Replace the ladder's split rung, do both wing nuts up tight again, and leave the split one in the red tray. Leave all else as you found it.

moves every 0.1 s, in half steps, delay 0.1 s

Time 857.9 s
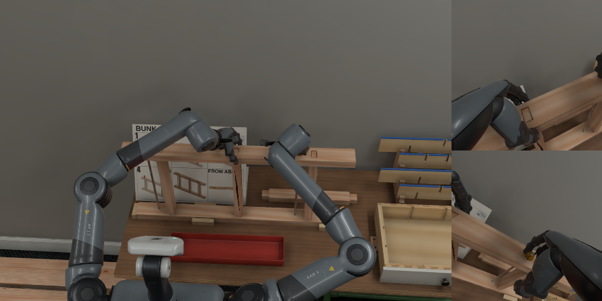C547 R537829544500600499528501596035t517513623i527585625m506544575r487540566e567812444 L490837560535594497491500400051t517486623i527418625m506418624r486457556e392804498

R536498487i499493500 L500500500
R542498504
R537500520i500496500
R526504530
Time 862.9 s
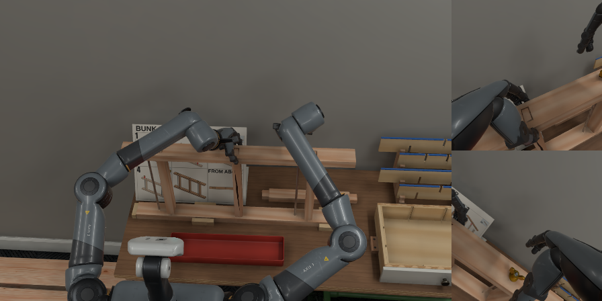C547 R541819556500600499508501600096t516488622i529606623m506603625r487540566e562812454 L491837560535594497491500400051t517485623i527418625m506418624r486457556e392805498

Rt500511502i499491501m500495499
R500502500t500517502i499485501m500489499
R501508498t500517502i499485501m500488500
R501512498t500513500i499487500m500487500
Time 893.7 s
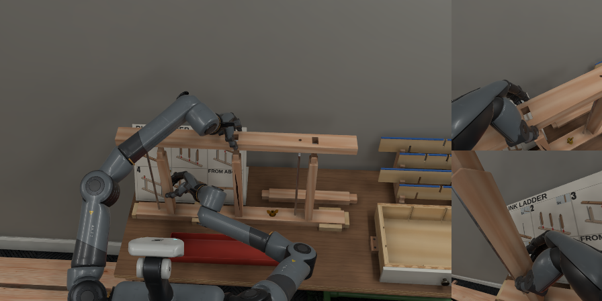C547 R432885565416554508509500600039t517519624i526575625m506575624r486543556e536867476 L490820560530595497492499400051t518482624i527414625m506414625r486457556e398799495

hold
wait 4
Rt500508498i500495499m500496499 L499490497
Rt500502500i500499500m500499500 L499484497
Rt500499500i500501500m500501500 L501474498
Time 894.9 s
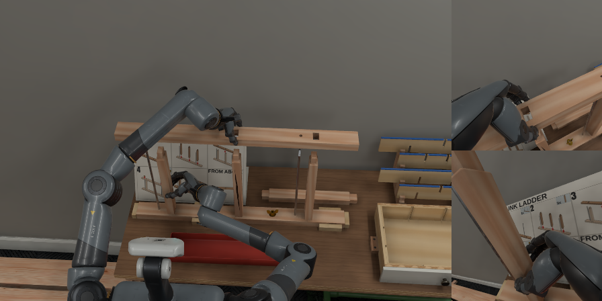C547 R432885565416554508509500600044t517517624i526577625m506577624r486543556e536867476 L491814560530595496492499400051t517482623i527414625m506414625r486457556e401797494

R523486497t500489500i501510500m500511500r500499505 L501460498
R534478492t500489500i501511500m500511500r500499505 L502460496502500501500
R542472487i501507500m500507500r500499505 L499458497
R546472472r500499505 L499458497
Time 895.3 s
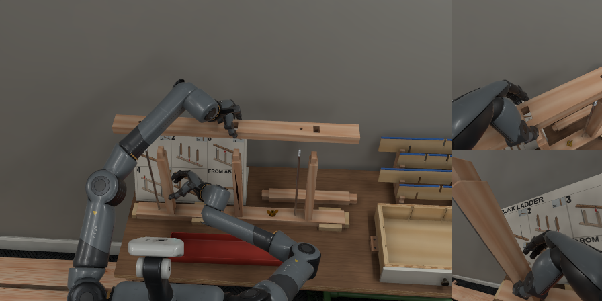C547 R436883565416554508509500600063t517507624i527587625m506587624r487542560e540865475 L491806560530595497492499400051t517482623i527414625m506414625r486457556e404794492

R550476452499500497500r500499504 L499460497
R554478433r500499503 L499460497
R554478421499498497500r500499502e568468440 L500458496
R557480415500498496500e567458433 L499462497
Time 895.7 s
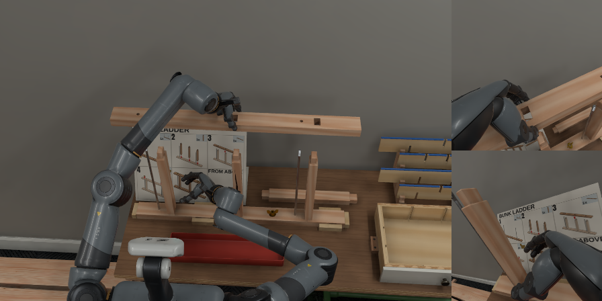C547 R447878555417555508509500600069t517504624i527589625m506590624r487541565e552861466 L491798560530595497492499400051t517482623i527414625m506414625r486457556e409791489

R560480419498498495500 L499468497
R569482433 L498478499
R580486449 L498486499
R592486467
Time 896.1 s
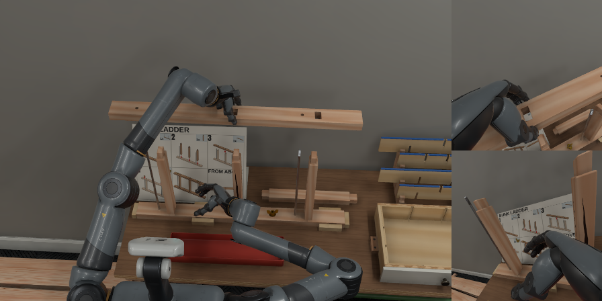C547 R461874539419558507509500600070t517504624i527589625m506590624r487540567e566851450 L491792560530595497492499400051t517482623i527414625m506414625r486457556e414790487

R599486480
R601486486 L499496497
R598486489501500498500
R584486496
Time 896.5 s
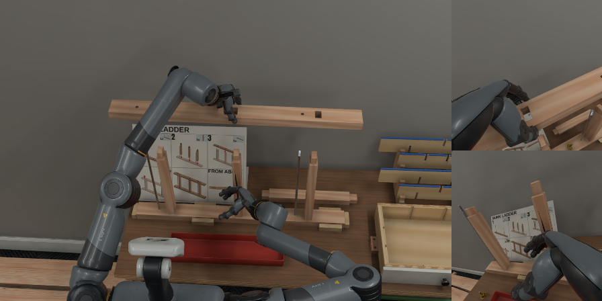C547 R482872533419558506508501600070t517504624i527589625m506590624r487540567e573832434 L491792560530595497492499400051t517482623i527414625m506414625r486457556e415789486

R568488502500502500500
R557492504
R552490521498500504500
R549484549501500509500
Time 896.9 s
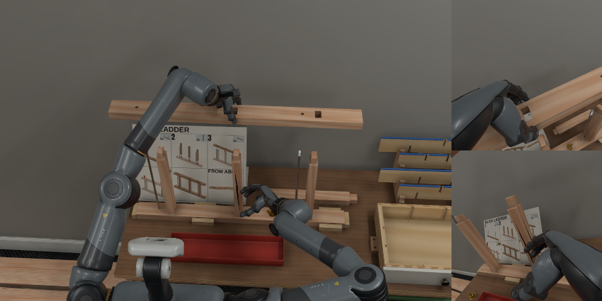C547 R498869534419558507509500600070t517504624i527589625m506590624r487540567e572819427 L491792560530595497492499400051t517482623i527414625m506414625r486457556e415789486

R539484568500500511500
R527486576500500511500
R511490574501500507500
R497494564501500503500
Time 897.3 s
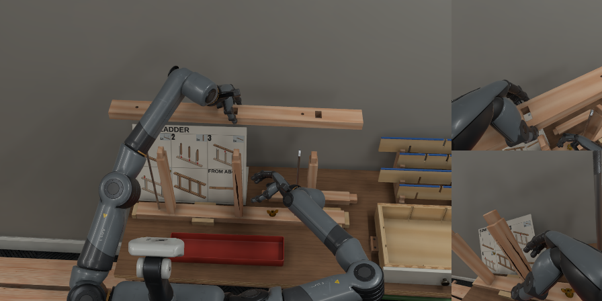C547 R506865547414551507509501600070t517504624i527589625m506590624r487540567e572826435 L491792560530595497492499400051t517482623i527414625m506414625r486457556e415789486

R491496548
R491498531
R494498515
hold
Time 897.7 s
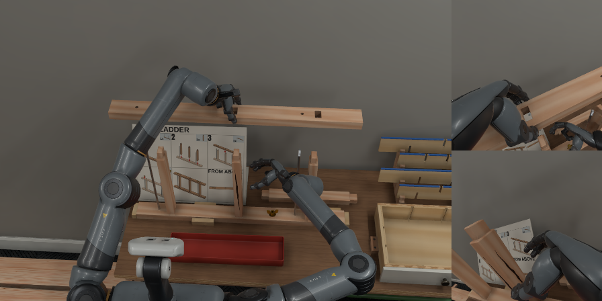C547 R505865559414550507508501600070t517504624i527589625m506590624r487540567e570832445 L491792560530595497492499400051t517482623i527414625m506414625r486457556e415789486

R500498500
hold
hold
R496500498
R492502499
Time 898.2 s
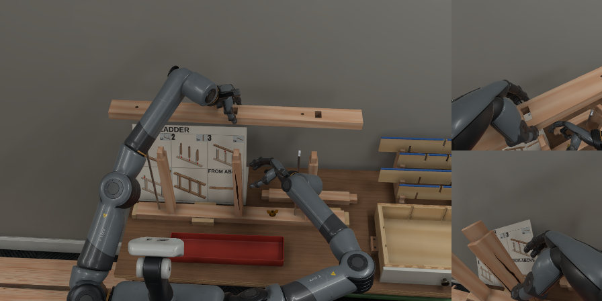C547 R505865559414550507509500600070t517504624i527589625m506590624r487540567e569832446 L491792560530595497492499400051t517482623i527414625m506414625r486457556e415789486

R484506498
R475510498
R468514498
R466514499
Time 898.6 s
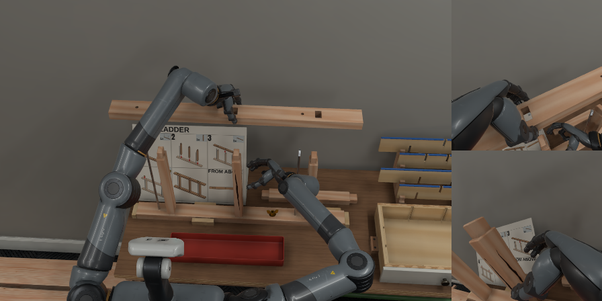C547 R502866559414550507509500600070t517504624i527589625m506590624r487540567e569833447 L491792560530595497492499400051t517482623i527414625m506414625r486457556e415789486

R468514500501498503500
R470512499
R477510499500500500500
R486504498
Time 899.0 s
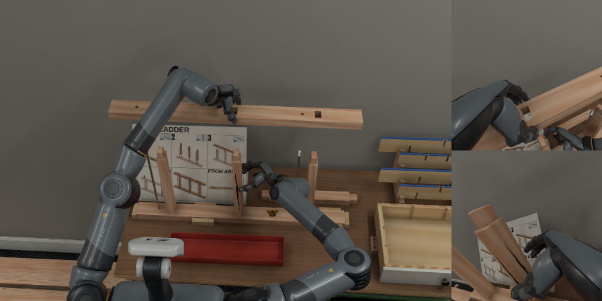C547 R495870559413549507508500600070t517504624i527589625m506590624r487540567e568834449 L491792560530595497492499400051t517482623i527414625m506414625r486457556e415789486

R492502499
hold
hold
Rm500499500
